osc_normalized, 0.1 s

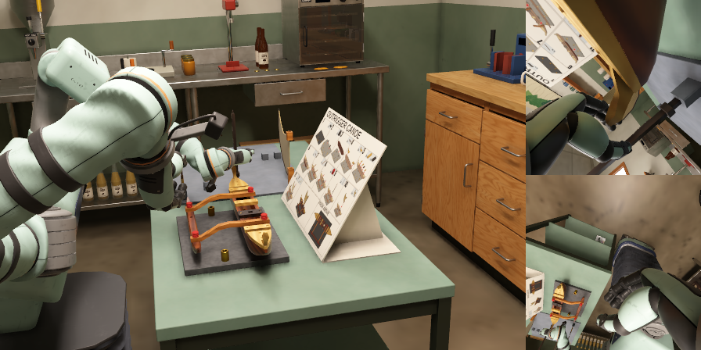R 339 -385 382, 34 93 -15, -28 -5 -96, 20, tips 13 23 105, 20 56 106, 5 56 105. L 540 498 139, 1 99 -10, -100 1 0, 26, tips 13 -20 105, 20 -58 105, 6 -59 106. Base. Camera 318 -1127 626, 17 93 -32, 98 -19 -5

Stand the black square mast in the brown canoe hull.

[0.000, 0.000, 0.000, 0.000, 0.000, 0.000, 0.51, 0.000, 0.000, 0.000, 0.000, 0.000, 0.000, 0.000, 0.000, 0.000, -0.003, 0.022, -0.002, 0.000, 0.000, 0.000, 0.36, 0.000, 0.000, 0.000, 0.000, 0.000, 0.000, 0.000, 0.000, 0.000, 0.000, 0.000, 0.000]
